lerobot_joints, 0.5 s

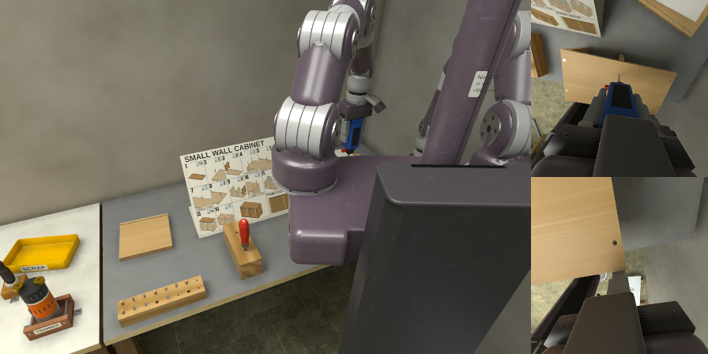R joints 3 36 59 70 0 15 -28, 410 -207 992, 0 0 -100, 42 -91 0, 0. L joints -23 33 38 64 0 45 49, 485 9 1145, 0 1 -100, 43 -90 -1, 46. Torso joints 963. Base. Camera -490 234 1659, 82 5 -57, 5 -100 -2
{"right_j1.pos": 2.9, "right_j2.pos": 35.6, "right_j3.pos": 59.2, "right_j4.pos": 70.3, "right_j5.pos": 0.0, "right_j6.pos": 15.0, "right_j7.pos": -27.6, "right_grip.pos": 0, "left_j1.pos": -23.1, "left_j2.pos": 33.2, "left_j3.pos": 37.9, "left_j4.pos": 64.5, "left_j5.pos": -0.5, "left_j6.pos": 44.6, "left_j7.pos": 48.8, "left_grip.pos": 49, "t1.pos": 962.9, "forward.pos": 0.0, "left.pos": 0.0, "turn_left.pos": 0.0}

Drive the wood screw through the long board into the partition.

{"right_j1.pos": 2.9, "right_j2.pos": 35.7, "right_j3.pos": 59.0, "right_j4.pos": 70.1, "right_j5.pos": 0.0, "right_j6.pos": 15.3, "right_j7.pos": -27.7, "right_grip.pos": 0, "left_j1.pos": -23.0, "left_j2.pos": 34.5, "left_j3.pos": 38.5, "left_j4.pos": 64.1, "left_j5.pos": -0.2, "left_j6.pos": 42.8, "left_j7.pos": 47.7, "left_grip.pos": 38, "t1.pos": 962.0, "forward.pos": 0.1, "left.pos": -0.2, "turn_left.pos": 0.0}
